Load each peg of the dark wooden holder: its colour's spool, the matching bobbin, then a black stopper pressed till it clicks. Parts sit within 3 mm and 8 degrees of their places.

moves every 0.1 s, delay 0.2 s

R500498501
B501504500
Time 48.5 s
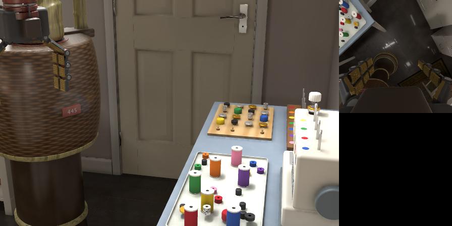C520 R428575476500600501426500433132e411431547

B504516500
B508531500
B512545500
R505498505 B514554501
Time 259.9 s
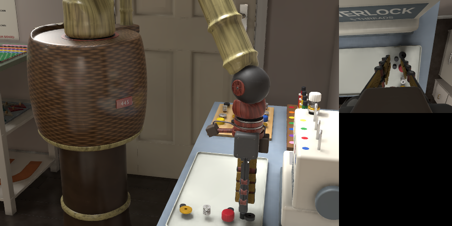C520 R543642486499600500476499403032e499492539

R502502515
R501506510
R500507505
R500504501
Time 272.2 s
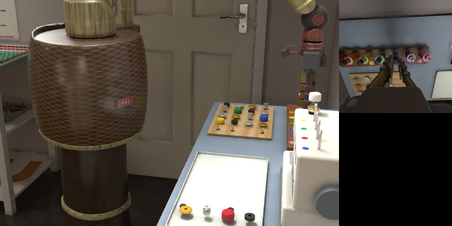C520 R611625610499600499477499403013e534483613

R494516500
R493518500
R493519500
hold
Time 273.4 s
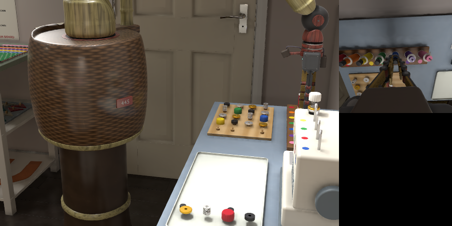C520 R611625610499600499477499403013e535484613

R499496500500500500512
hold
hold
hold
hold
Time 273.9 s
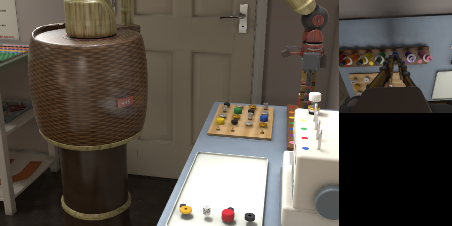C520 R611625610499600500477499403014e534484613

hold
hold
R498498500
hold
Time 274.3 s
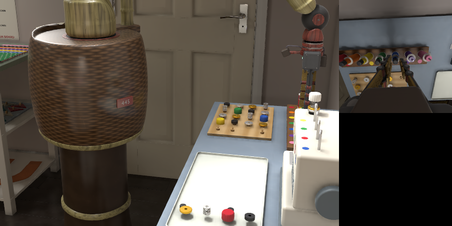C520 R612625610499600499477499403025e534483613

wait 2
R497488500500500500503
R494478497500499500500
R482477486500495500500
R465487473500492500500
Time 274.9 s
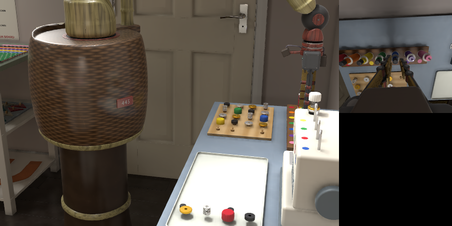C520 R611623609499600499477499403025e533480613

R456498465500490500500
R457502463500490500500
R458507463500490501500
R459507462500490500500
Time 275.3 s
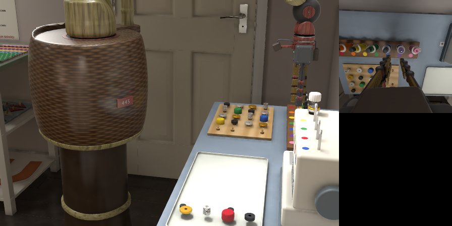C520 R598619599500600500488500401028e526471606

R458507461499490500500
R459506460499490500500
R460507459499490501500
R462507457500490501500
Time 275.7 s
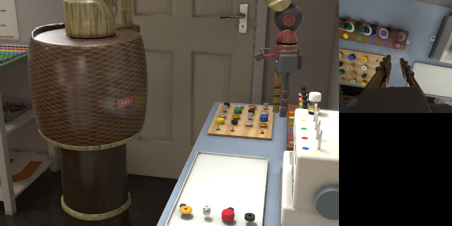C520 R582622583500600500502500400028e520467596

R464507456500490501500
R465506455499490500500
R466507455499490500500
R467507454499490500500
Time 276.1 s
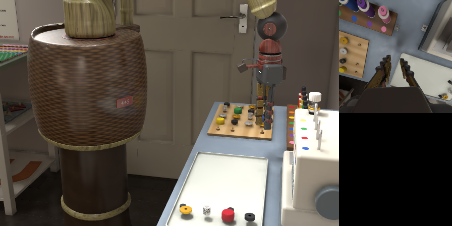C520 R567626565499600500516501401028e514467584

R470507452499490500500
R471507451499490500500
R473507450499490501500
R475506449499490501500
